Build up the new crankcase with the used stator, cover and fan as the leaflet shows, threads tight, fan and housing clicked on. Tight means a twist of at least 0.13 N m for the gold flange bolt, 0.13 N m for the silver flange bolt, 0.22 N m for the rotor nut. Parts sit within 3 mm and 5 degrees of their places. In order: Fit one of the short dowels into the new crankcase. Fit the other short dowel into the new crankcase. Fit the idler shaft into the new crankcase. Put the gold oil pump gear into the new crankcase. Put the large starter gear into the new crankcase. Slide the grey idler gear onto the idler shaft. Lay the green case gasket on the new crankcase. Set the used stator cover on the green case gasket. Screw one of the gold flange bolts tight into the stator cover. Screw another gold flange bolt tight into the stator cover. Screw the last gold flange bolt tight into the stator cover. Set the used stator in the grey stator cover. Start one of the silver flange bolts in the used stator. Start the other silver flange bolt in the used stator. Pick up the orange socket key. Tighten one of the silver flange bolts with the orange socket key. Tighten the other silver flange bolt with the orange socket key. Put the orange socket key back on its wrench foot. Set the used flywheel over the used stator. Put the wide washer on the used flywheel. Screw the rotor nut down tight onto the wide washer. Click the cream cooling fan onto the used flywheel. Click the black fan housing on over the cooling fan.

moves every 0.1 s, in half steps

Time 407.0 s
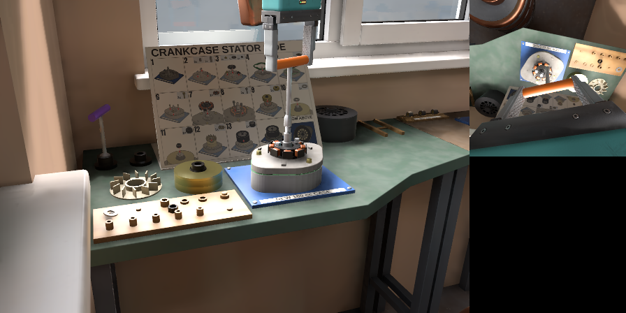C521 R527533455500600500430500429089

R513480478498388500500
R516478483500388500500
R519478491500388500500
R519482503500390500500
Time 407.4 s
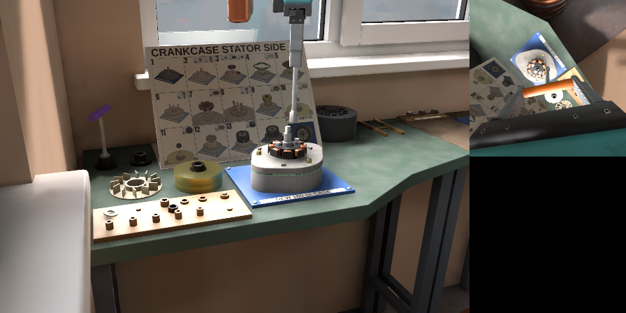C521 R529530453500600500493500400089

R517486516498390500500
R512492524498390500500
R511494529500388500500
R509496529500388500500
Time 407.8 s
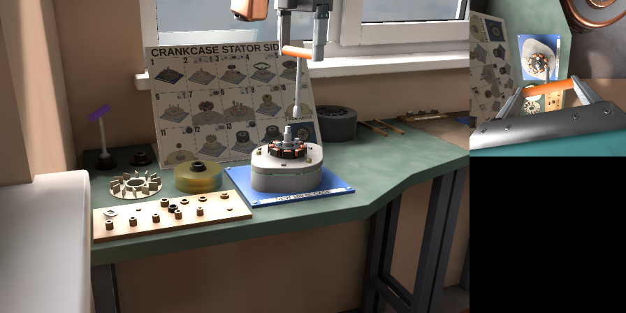C521 R531529457500600500558500419089

R508498527500388500500
R509500529500390500500
R509502529500390500500
R506502527500390500500
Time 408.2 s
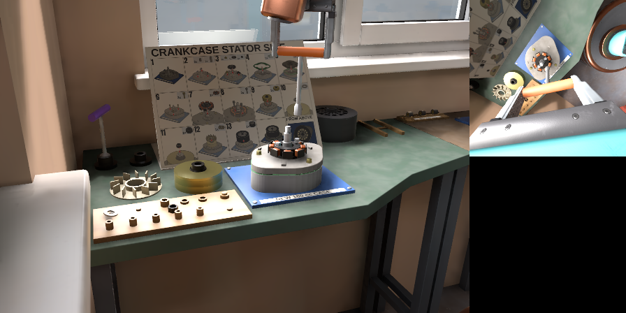C521 R533529462500600500597500475089

R506506525500388500500
R506510523500390500500
R507514517500392500500
R506516511500408500500
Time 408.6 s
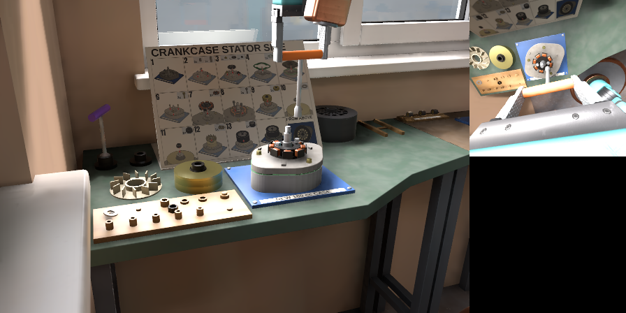C521 R533532466500600499591500541089

R503514506502426500500
R502508502502456500500
hold
hold
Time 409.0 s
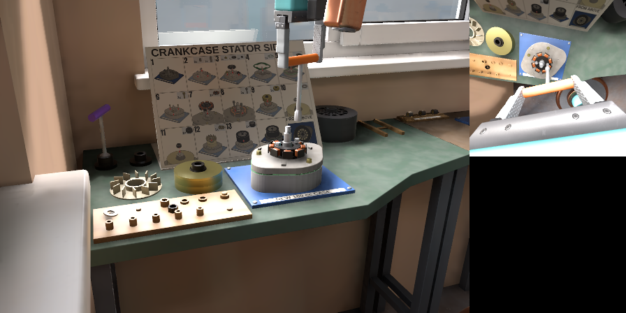C521 R533534467500600500577500563089

R502496498500498500500
hold
hold
R502516500
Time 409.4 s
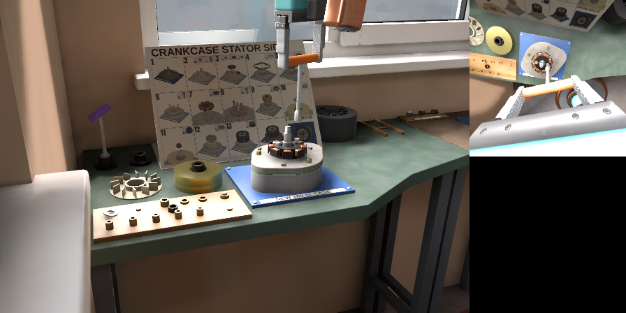C521 R533534467500600500577500564089

R502536500
R502550500
R502550498
R502540498
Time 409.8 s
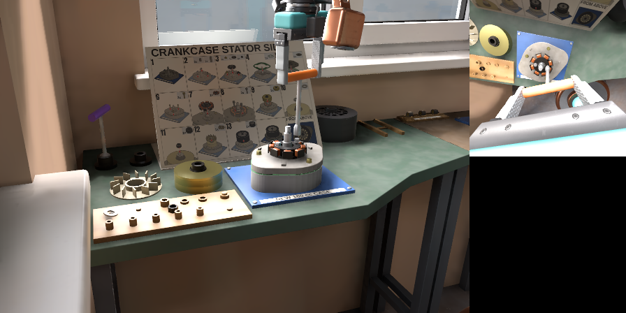C521 R533543467500600500577500564089

R502528498
R502514500
hold
hold
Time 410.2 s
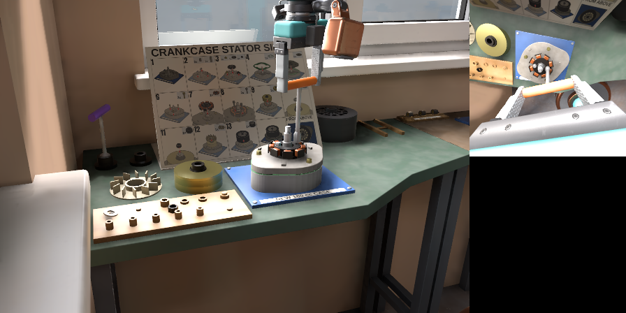C521 R533546467500600500577500564089

R502498498500522500500
R502498498500548500500
R502498498500584500500
R502498498500608500500
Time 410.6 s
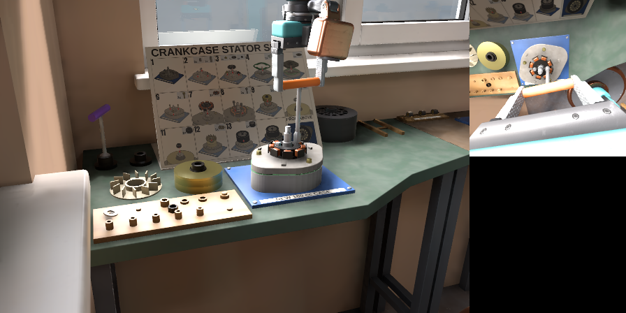C521 R533546467501600500594499534089

R502498498500624500500
R502498498500628502500
R502498500500630502500
R502498500500630502500
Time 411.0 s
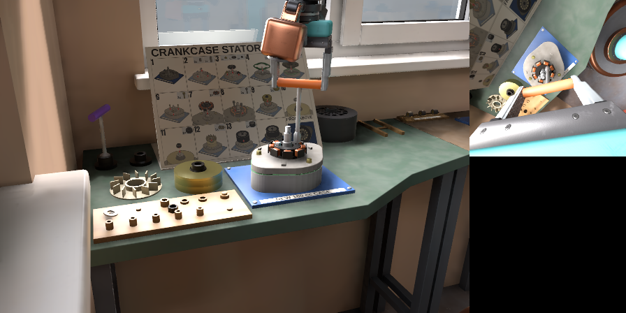C521 R533546467501600500590499456089

R502498500500630502500
R502498498502630502500
R502498498502630502500
R502498498502628502500
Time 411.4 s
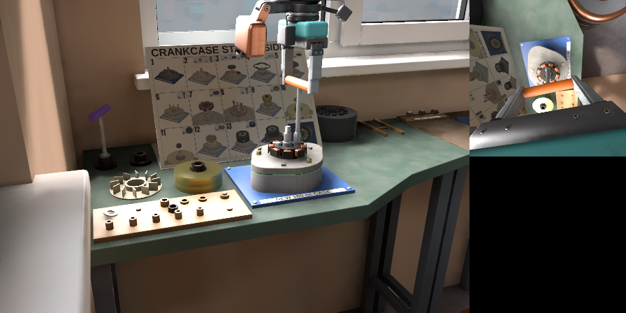C521 R533546467501600500530499405089

R502498500502628502500
R502498500502630500500
R502498500502630500500
R502498500502630500500
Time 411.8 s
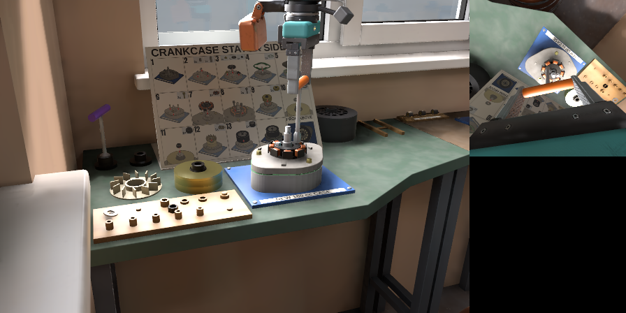C521 R533546467500600499452499412089

R502498500502630500500
R502498500502630500500
R502498500502630500500
R502498500502628500500
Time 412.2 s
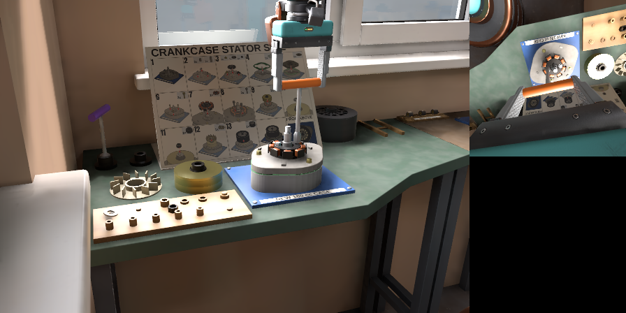C521 R534546467500600499403499475089

R502498500502628498500
R502498500502630498500
R502498500502630498500
R502498500502630498500
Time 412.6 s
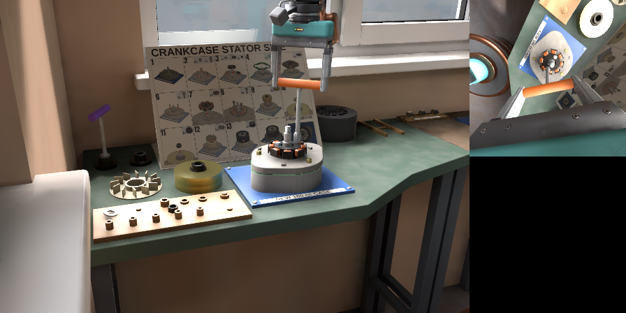C521 R533546467500600500415500553089

R502498500502630498500
R502498500502630498500
R502498500500630498500
R502498500500626500500
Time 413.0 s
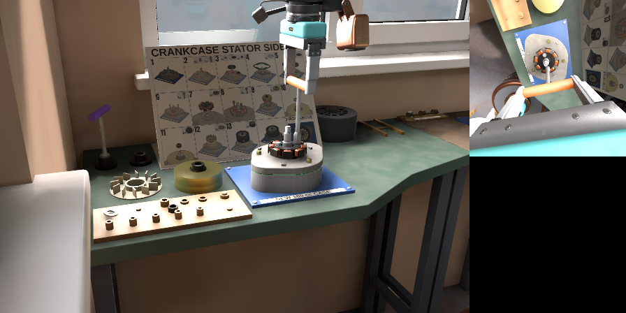C521 R533546467500600500480500598089

R502498500500606500500
R502496498500582500500
R502484498500548498500
R502474498500518500500
